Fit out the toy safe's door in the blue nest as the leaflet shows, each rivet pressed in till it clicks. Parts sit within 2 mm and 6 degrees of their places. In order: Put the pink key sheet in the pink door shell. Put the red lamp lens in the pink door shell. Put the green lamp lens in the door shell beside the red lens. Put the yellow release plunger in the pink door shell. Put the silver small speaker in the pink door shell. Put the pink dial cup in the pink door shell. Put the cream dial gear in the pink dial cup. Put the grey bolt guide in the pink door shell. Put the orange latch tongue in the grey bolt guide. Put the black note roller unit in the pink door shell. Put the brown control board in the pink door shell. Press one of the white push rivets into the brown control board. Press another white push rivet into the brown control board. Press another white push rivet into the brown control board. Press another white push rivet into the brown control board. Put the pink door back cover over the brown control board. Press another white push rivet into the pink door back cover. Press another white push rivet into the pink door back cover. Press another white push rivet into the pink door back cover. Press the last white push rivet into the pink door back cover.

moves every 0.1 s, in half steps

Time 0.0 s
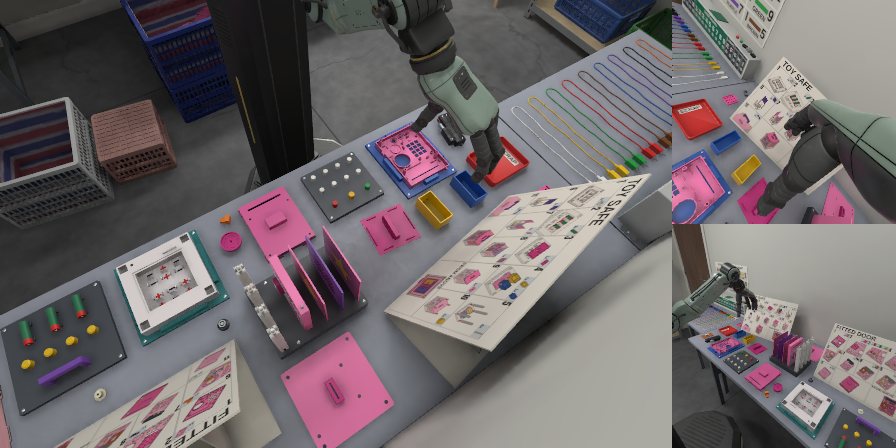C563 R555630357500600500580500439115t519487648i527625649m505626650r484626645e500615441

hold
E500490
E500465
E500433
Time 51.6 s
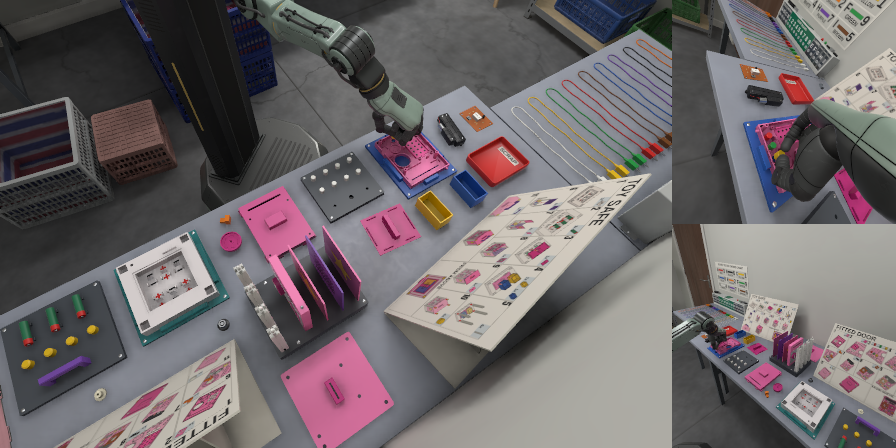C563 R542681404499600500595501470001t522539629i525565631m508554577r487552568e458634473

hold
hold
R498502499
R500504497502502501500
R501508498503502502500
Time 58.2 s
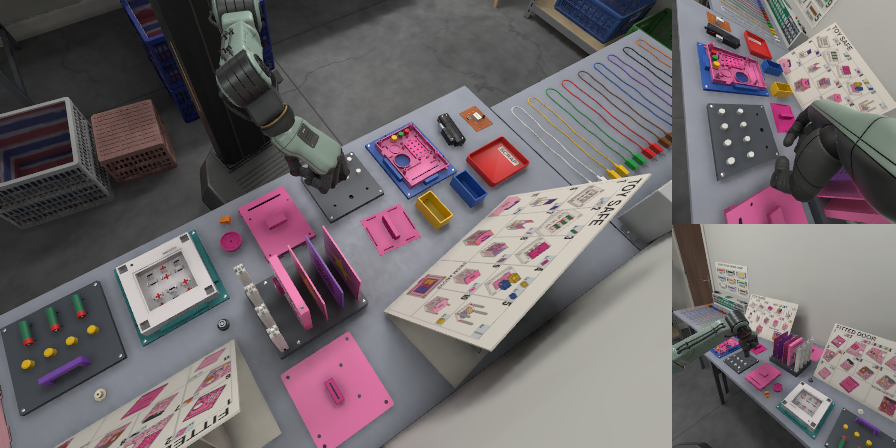C563 R491666359494599489595502468009t522536628i524576630m508552589r487548579e449632452

B500500433
B500500434
B500500436
B500500438
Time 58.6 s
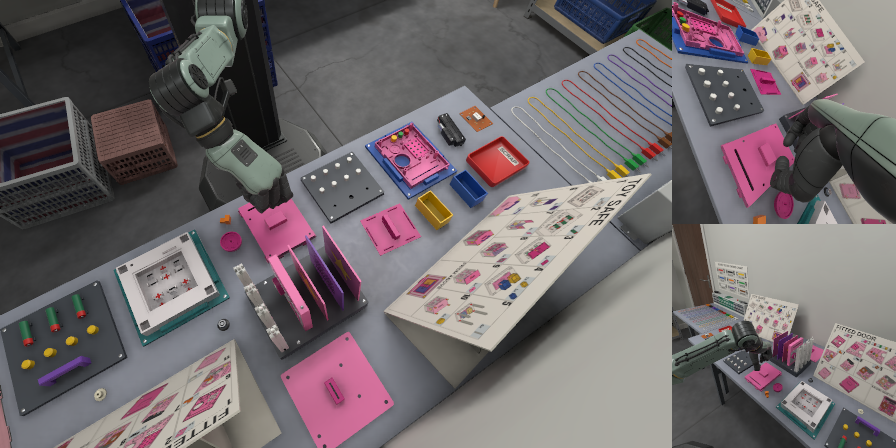C563 R463666350492599491586502450009t522536628i524576630m508552589r487548579e441632449

B500500440
B500500443
B500500447
B500500452
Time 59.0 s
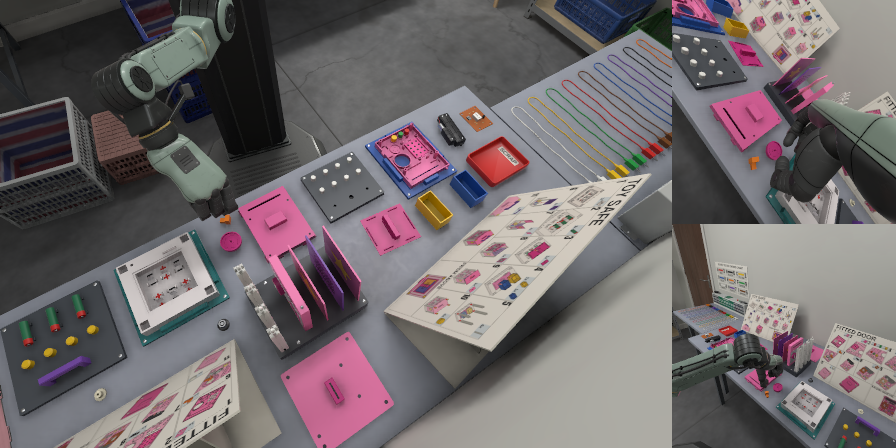C563 R439666346491599492576502435009t522536628i524576630m508552589r487548579e434632447

B500500457
R502500501 B500500462
B500500467
B500500473
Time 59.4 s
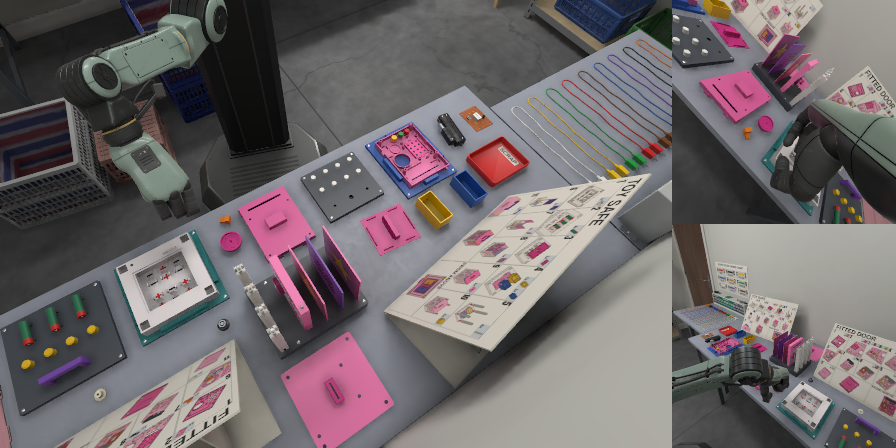C563 R423666347490599493568502427009t522536628i524576630m508552589r487548579e429632448

B500500480
B500500487
R502500499 B500500493
B503500498
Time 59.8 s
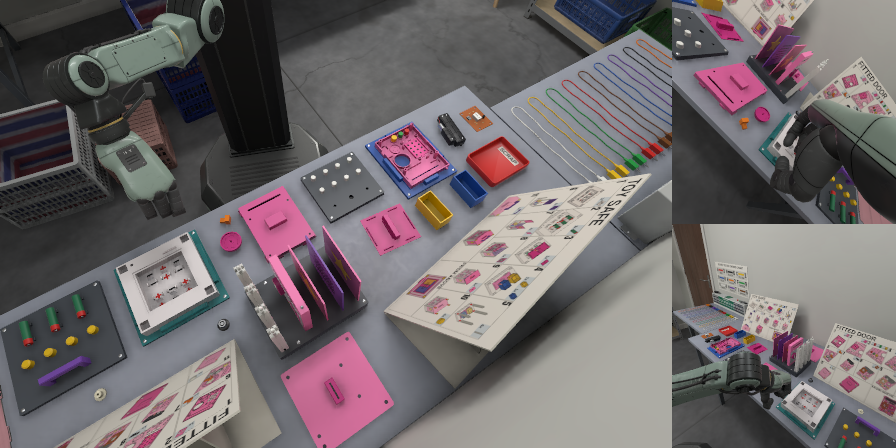C563 R418666347489599494566502425009t522536628i524576630m508552589r487548579e427632448

B512500500
B525500501
B536500500
B545500500
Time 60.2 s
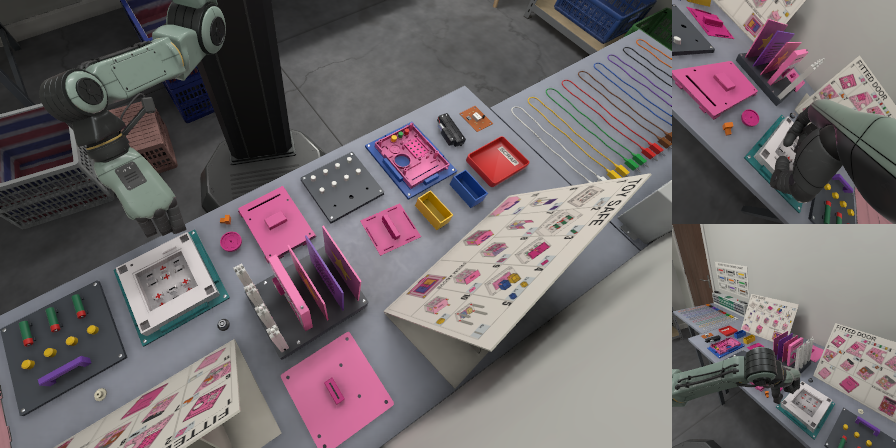C563 R420665335489599493566502425009t522536628i524576630m508552589r487548579e429632438

B551500500
B552500500
B550500500
B546500500
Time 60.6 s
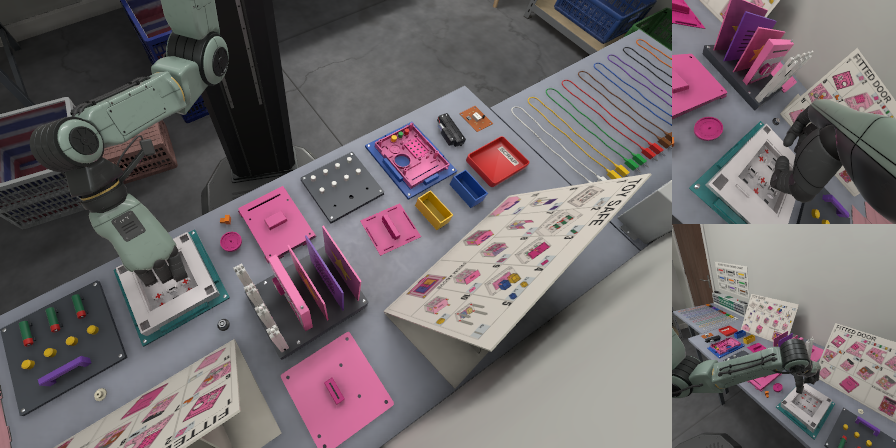C563 R425666312489599494566502425009t522536628i524576630m508552589r487548579e434632416

B539500500
B528500500
B516500500
hold
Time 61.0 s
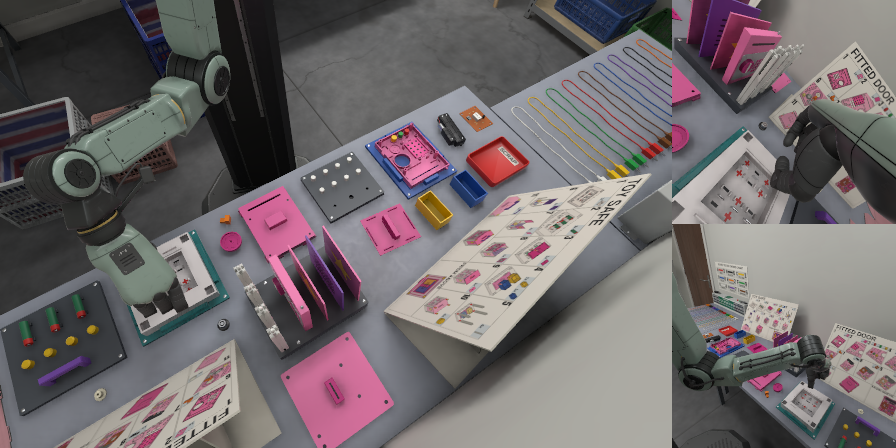C563 R427666301489599494566503425009t522536628i524576630m508552589r487548579e436632403

hold
R500498504500500500500
hold
hold
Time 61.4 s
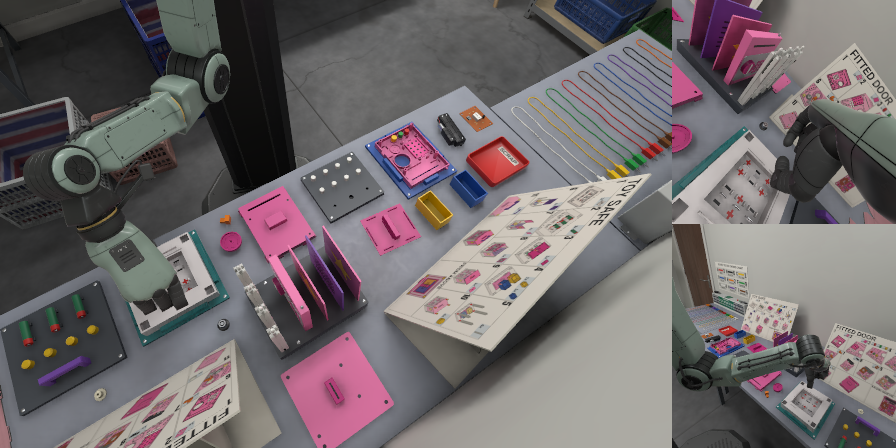C563 R427666302489599494566503425009t522536628i524576630m508552589r487548579e436632403

hold
hold
R503500501498494501500
R506502499496488502500
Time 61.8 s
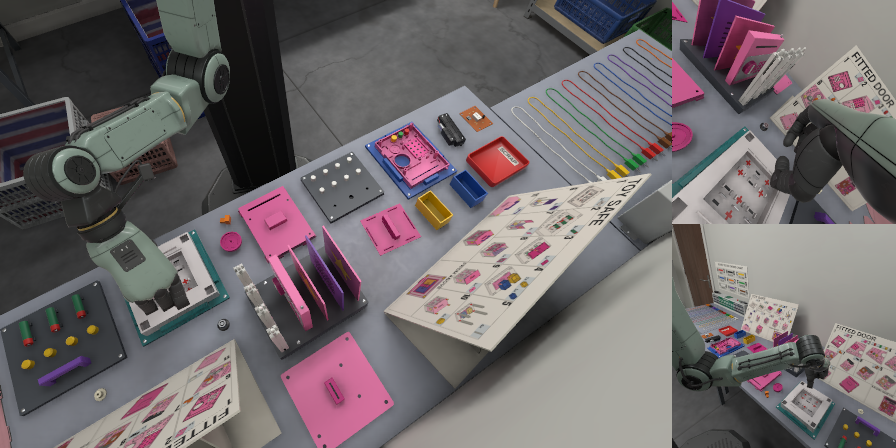C563 R427666302489599493568502427009t522536628i524576630m508552589r487548579e436632403

R510504498497480503500
R512504497495474504500
R514504496494470505500
R514504498493468503500
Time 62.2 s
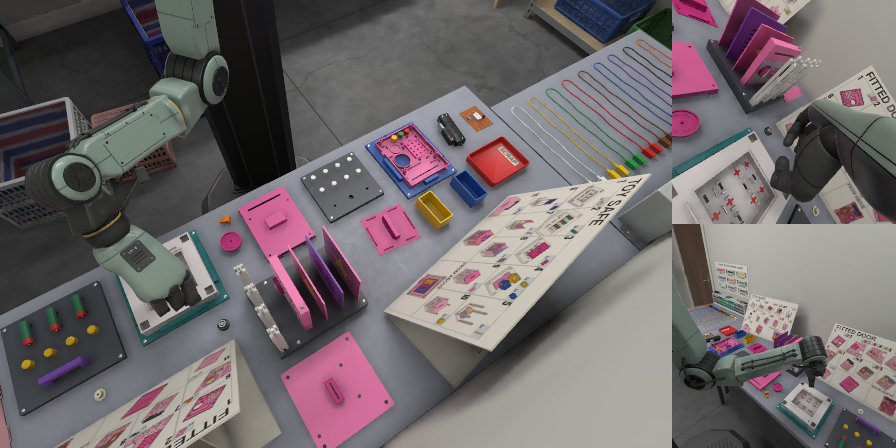C563 R430667301487598486582502443009t522536628i524576630m508552589r487548579e436632401

R516504497493466503500
R514506498493466503500
R514506498493468503500
R514506498492468501500
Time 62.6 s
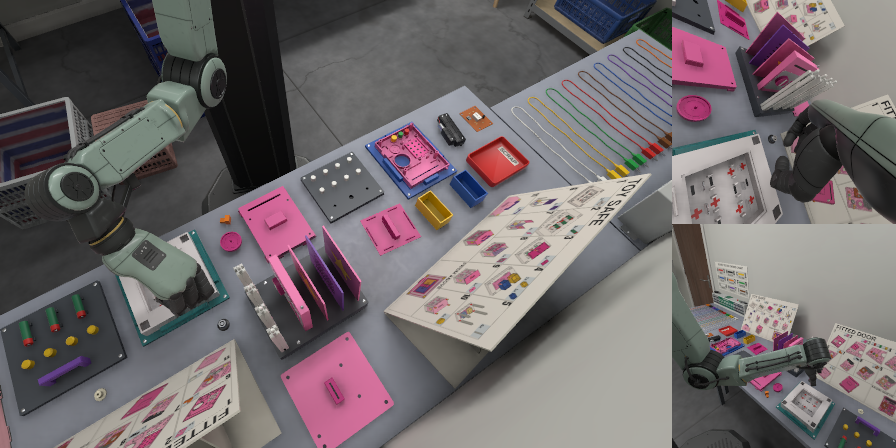C563 R433668300490597477594502466009t522536628i524576630m508552589r487548579e435631399

R514504496492466501500
R514504496494466501500
R514506496494466501500
R514506496491468500500
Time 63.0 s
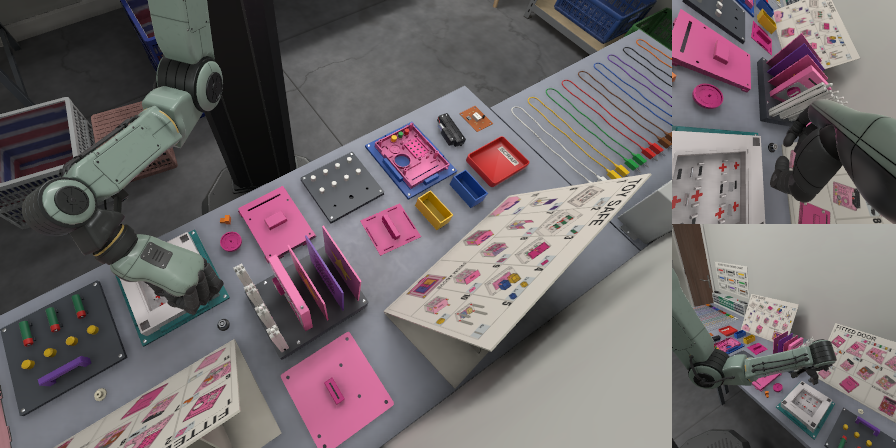C563 R437669299496595469600502491009t522536628i524576630m508552589r487548579e434630395

R514506496491468500500
R514506498493466499500
R512506497492466497500
R512504497492468497500
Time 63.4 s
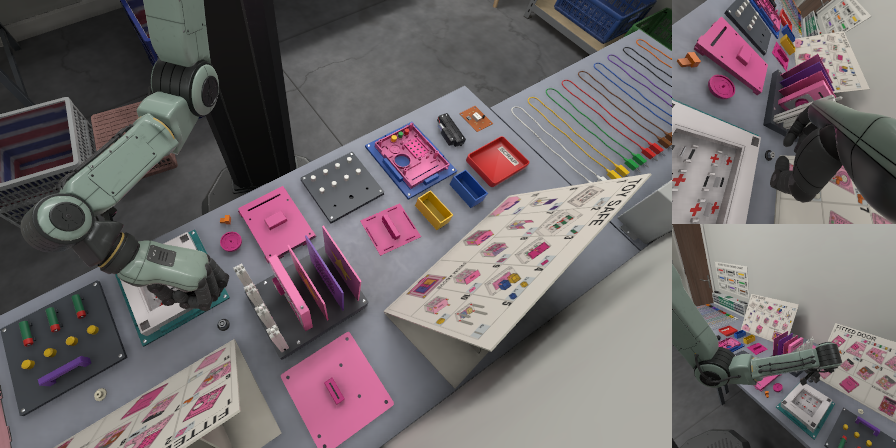C563 R440670298506593463598501517009t522536628i524576630m508552589r487548579e433629390

R512506497492468497500
R513504494492466497500
R513506494494466496500
R513506494494468496500
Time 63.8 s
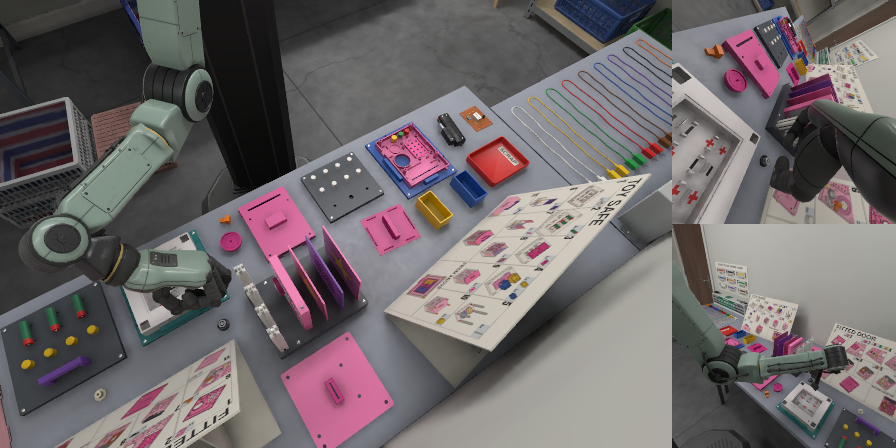C563 R443671297518590460591500542009t522536628i524576630m508552589r487548579e432626385

R512506497494468496500
R511506495494468496500
R511510495494472496500
R509510496496476495500
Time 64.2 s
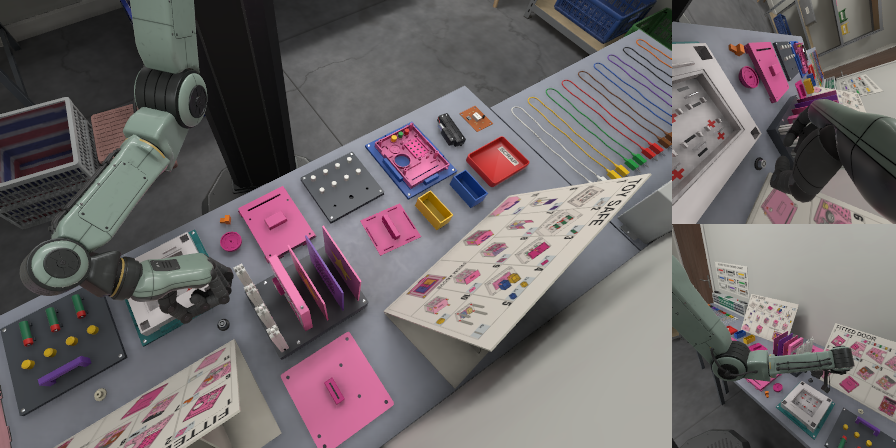C563 R446673296530587462578500562009t522536628i524576630m508552589r487548579e431623378

R505512498498484496500
R502510499500492500500
R501508502500496500500
hold
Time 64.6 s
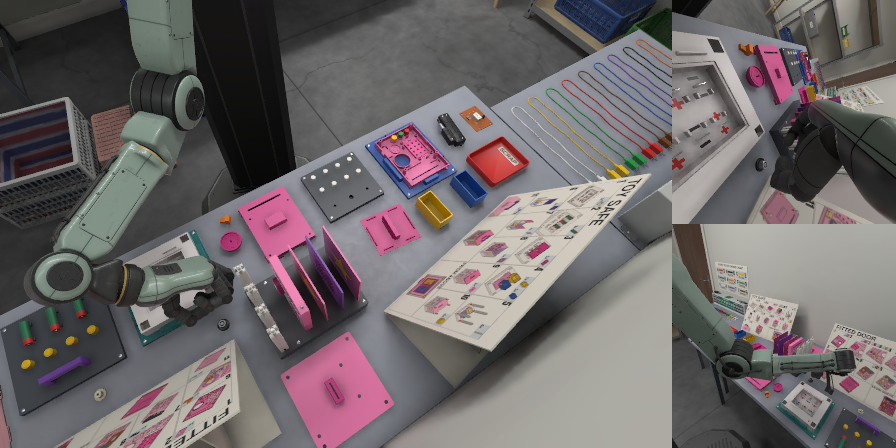C563 R447675295534587463574499567009t522536628i524576630m508552589r487548579e430622375

hold
hold
R502506495
R505514487
R507520482
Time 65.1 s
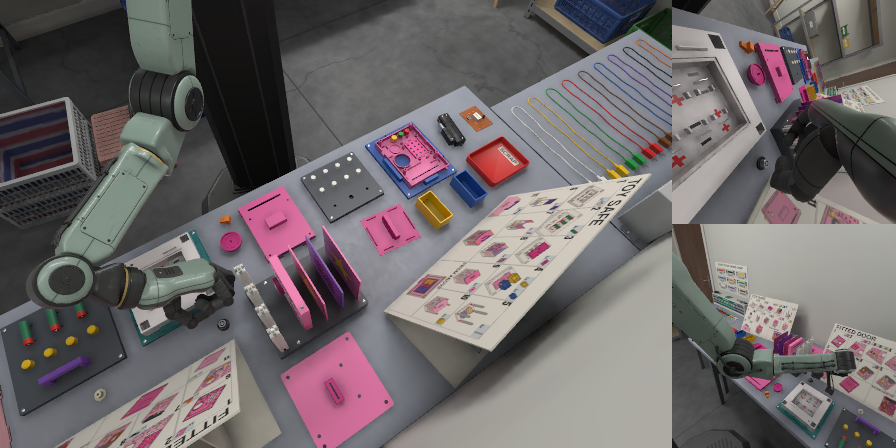C563 R448677294534587463574499567009t522536628i524576630m508552589r487548579e430621374

R507524482499502503500
R508528483
R508530488
R503528492
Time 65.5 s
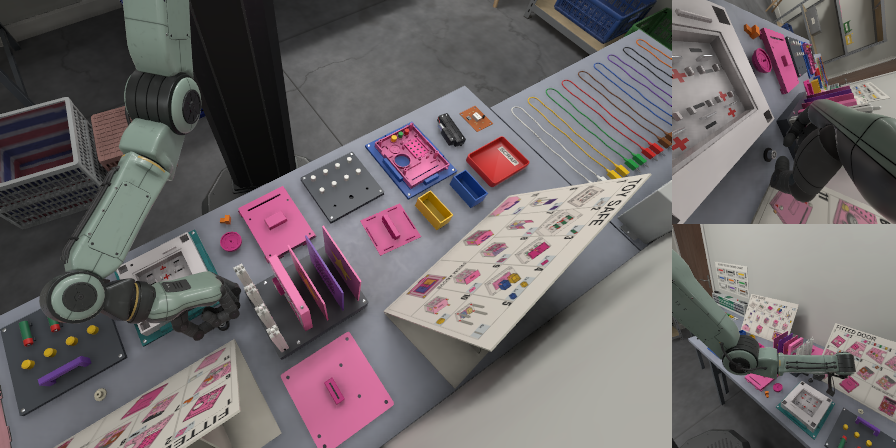C563 R449683290533587463575500566009t522536628i524576630m508552589r487548579e430619370

R499522498
R500516500
R500512500
hold
